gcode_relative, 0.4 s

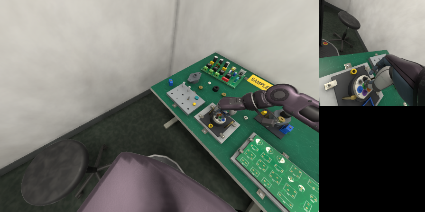R 440 -84 829, 0 0 -100, -13 99 0, 9, tips 13 24 104, 13 54 105, 5 36 61, -8 34 54, -18 33 48. Base. Camera 111 33 1253, 47 28 -84, 51 -86 0

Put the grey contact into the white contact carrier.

G91 G1 X23.5 Y64.0 Z29.9 A0.0 B0.0 C0.0 S6.6
M100 (little) -0.2 -1.0 1.5
